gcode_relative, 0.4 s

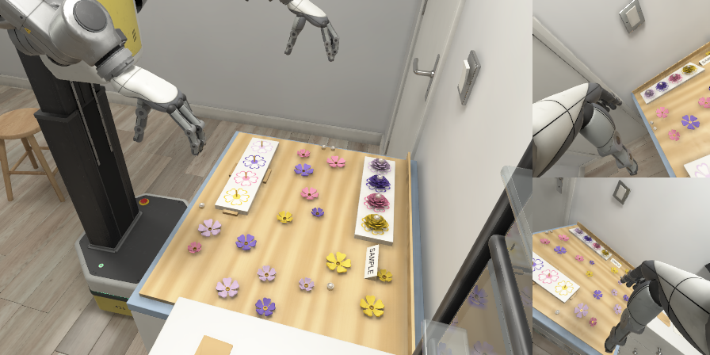R 461 -439 300, 0 0 -100, 100 0 0, 104, tips 9 -10 133, 25 112 135, 7 113 135, -11 113 131. L 675 34 307, 0 0 -100, -100 0 0, 104, tips 9 10 133, 25 -112 135, 6 -113 135, -11 -113 131. Base. Camera 762 -991 702, -15 76 -64, 98 21 1

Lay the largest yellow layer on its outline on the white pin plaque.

T1 G91 G1 X-0.7 Y-1.2 Z-0.2
T2 G91 G1 X-0.8 Y-0.8 Z0.4
M100 (base) -12.3 -74.0 5.4
